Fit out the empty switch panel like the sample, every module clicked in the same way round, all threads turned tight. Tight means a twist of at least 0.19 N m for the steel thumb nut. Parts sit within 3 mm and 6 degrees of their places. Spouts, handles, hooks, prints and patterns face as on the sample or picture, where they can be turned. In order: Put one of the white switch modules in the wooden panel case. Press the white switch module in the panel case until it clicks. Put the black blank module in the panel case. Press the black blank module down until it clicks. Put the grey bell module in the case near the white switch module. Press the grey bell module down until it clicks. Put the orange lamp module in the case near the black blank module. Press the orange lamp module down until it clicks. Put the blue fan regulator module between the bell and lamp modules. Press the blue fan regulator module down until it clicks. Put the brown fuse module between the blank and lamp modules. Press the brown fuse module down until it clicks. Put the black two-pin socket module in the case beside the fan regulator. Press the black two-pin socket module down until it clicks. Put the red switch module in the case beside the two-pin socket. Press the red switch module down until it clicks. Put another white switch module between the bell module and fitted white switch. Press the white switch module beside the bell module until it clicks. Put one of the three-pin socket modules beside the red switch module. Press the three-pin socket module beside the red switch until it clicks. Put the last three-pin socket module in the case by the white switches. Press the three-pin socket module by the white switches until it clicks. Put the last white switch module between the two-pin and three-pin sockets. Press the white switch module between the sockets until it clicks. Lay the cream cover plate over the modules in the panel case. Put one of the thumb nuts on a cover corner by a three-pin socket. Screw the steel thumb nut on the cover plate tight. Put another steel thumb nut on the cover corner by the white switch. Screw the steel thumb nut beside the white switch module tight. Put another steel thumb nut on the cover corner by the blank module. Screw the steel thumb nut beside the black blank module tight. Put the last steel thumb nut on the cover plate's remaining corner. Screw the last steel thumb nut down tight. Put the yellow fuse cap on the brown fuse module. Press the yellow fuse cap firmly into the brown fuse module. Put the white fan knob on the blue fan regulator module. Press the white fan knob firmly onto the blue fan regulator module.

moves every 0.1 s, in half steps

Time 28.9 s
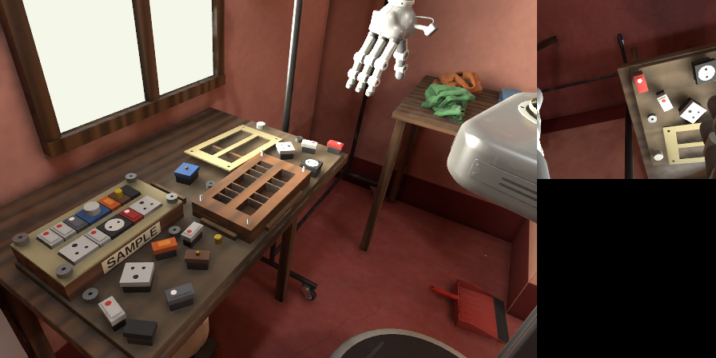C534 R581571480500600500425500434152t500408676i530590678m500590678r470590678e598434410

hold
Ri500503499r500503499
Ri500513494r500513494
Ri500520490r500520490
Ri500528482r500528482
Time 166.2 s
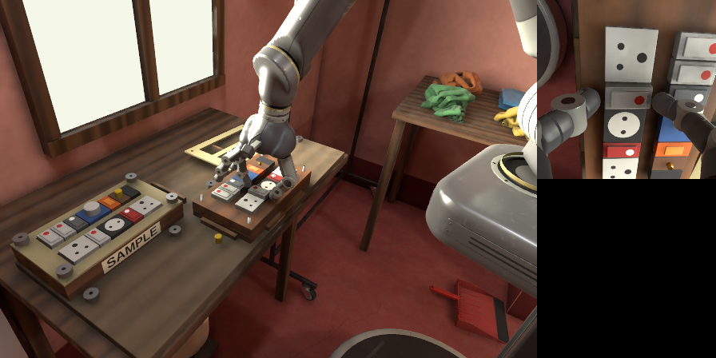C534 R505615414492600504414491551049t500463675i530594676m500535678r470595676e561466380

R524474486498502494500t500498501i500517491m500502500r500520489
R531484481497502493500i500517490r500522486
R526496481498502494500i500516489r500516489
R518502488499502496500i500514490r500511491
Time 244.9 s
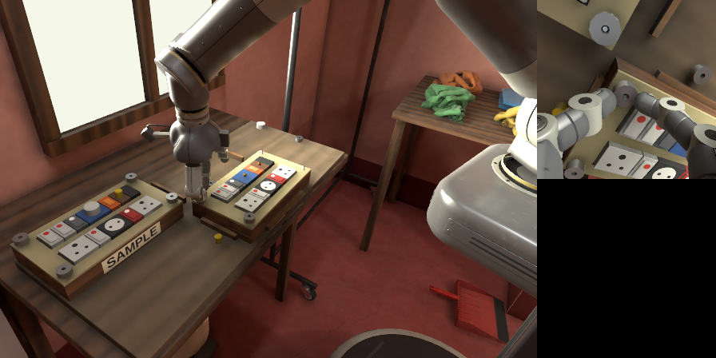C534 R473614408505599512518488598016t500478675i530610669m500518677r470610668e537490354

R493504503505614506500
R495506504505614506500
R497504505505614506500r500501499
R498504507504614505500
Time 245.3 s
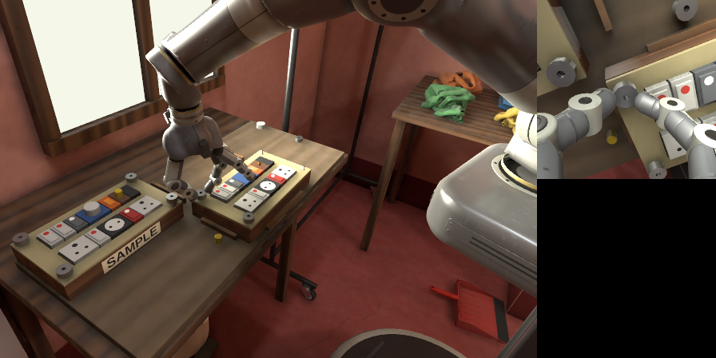C534 R472614408509599509581488557017t500478675i530610668m500518677r470610668e533499346

R498506507504614505500
R501506507504614505500
R503504507504608505500e485548478
R502506506504588505500
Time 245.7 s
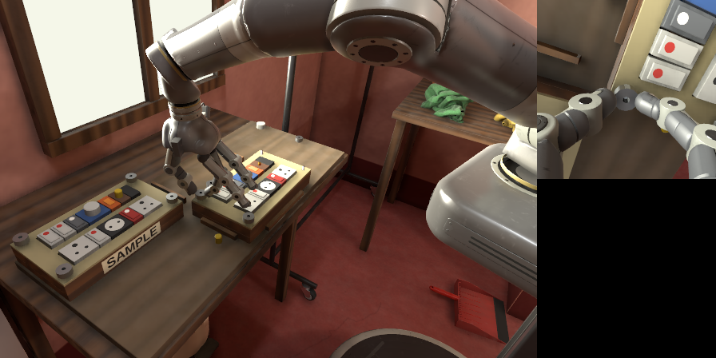C534 R471614408510599503597491475017t500478675i530610668m500518677r470611667e529508341

R504506502503562503500
R503506500500532500500m500494498r500499500
hold
hold
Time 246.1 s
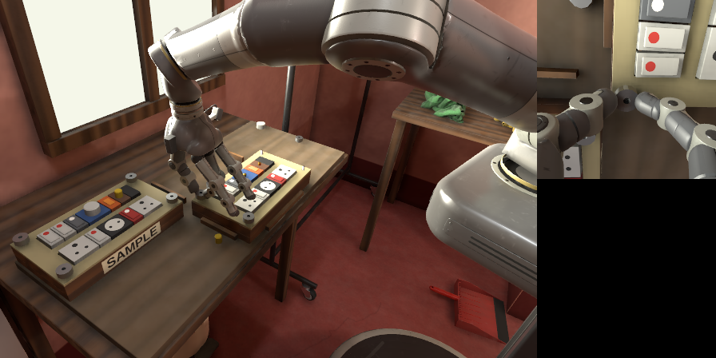C534 R471614409509600502585493448016t500479675i530610668m500518677r470610668e529512340

R503504500500496500500m500496499
R503502500500490500500t500501500m500499500
R503498500499470498500t500499500m500501500
R503494500497448497500t500498500m500503500
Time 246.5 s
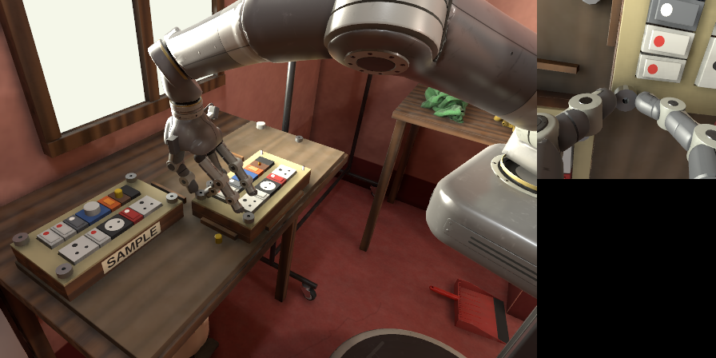C534 R472614409509600503592493462018t500478676i530610668m500519677r470610668e529510340

R502492499496420495500t500497500m500504500
R500492497497396493500
R500494497497386493500t500498500
R500498500496384495500t500498500i500507495m500502500r500507496
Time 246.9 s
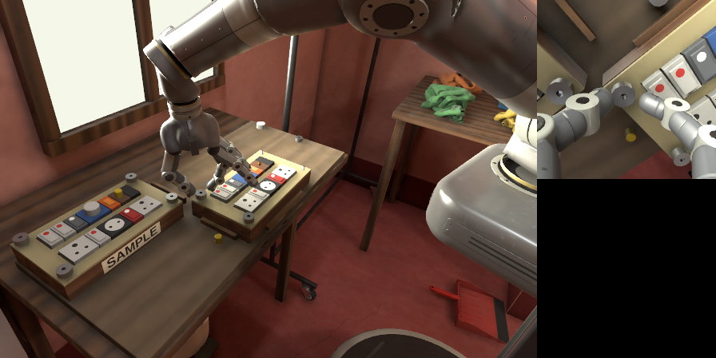C534 R472613408510599507595488529023t500476676i530610668m500522677r470610668e532502345

R502500499496386495500t500498500i500510492m500502501r500509494
R502500499496386495500i500512491r500510493
R502500499497386493500i500509493r500508494
R501498502498386494500t500499500r500506495
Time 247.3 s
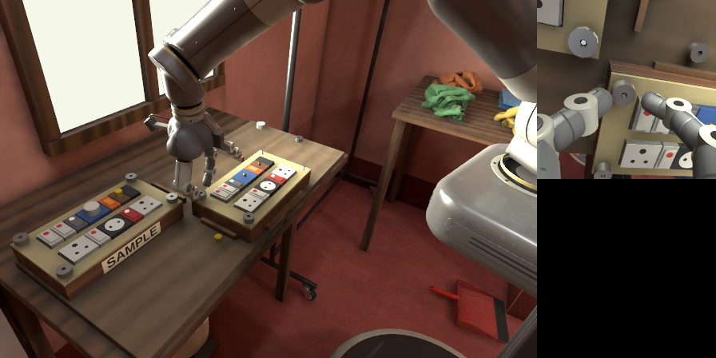C534 R472613408505599512527487595027t500474676i530622659m500524678r470623659e536492351

R503498500496386495500i500503498e520462538
R503498500495386494500r500502498
R503500500495386494500
R501500502496388495500
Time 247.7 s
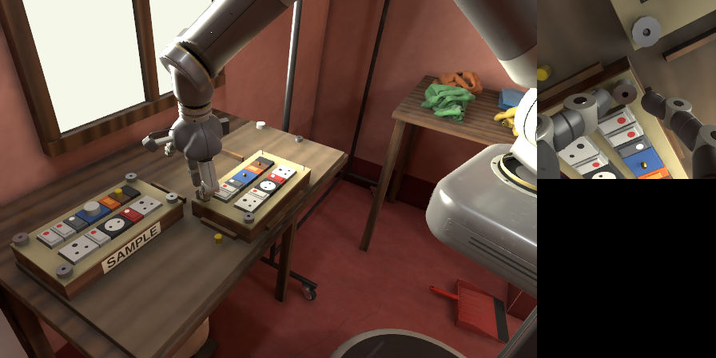C534 R472613408500599511452490587028t500473676i530625657m500524678r470622659e540484362

R501500502496388495500
R500498500495390494500
R501500502497392493500
R500500503496392495500
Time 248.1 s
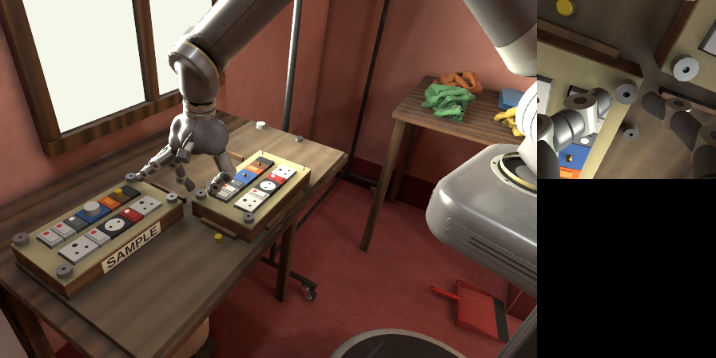C534 R472613408496600506401496511028t500473676i530625657m500524678r470622659e544480375

R501500502496394495500
R501498502496396495500e508500548
R501498502495396494500
R498500501497396493500
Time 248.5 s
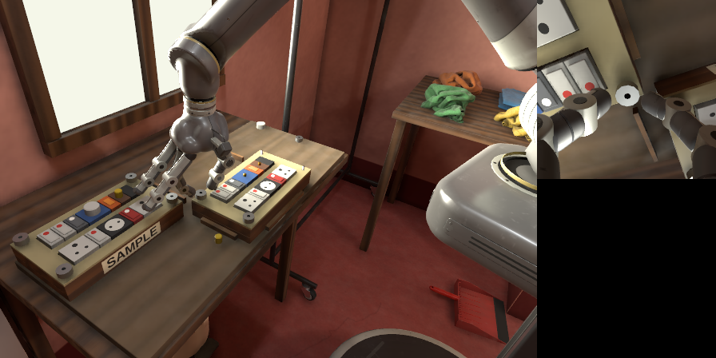C534 R472612409498600501423499436028t500473676i530625657m500524678r470622659e546479386

R500502503496396495500
R500504500496396495500
R498504501496396495500
R498508501496394495500
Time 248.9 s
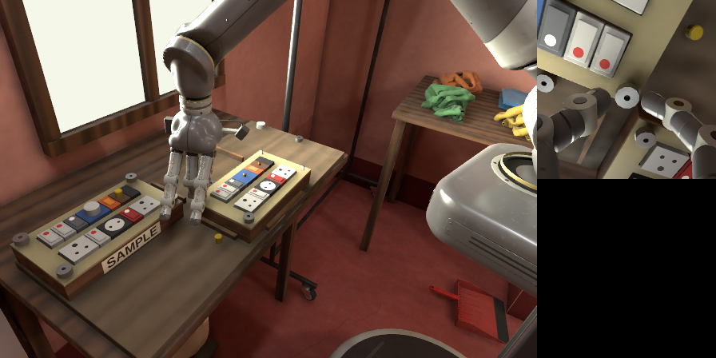C534 R472613409502600498493498400028t500473676i530625657m500524678r470622659e547482396

R498510501498398494500
R500508500498416494500e493518516
R499506498497440497500e493512508
R500504500499470498500
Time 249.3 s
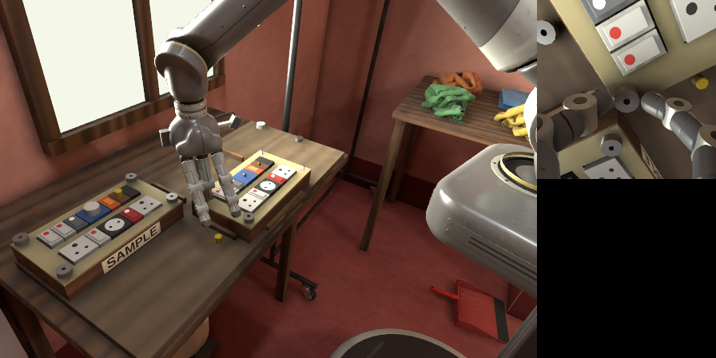C534 R472615409506600499545496411028t500473676i530625657m500524678r470622659e546486401

hold
R499500498500500500500
R499500498
Rt500505500m500495500r500502498
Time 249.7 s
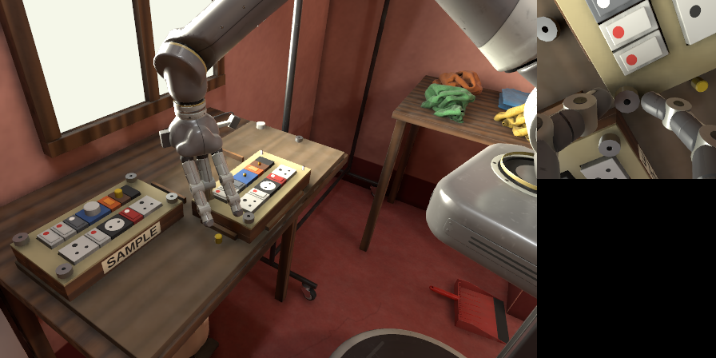C534 R472615409507600499549496413028t500473676i530625657m500524678r470622659e545486401

R500500500500502500500
R500500500500504500500m500495500
R499500498t500499500m500498499
R499500498500502500500t500503499i500499501m500493498r500502498
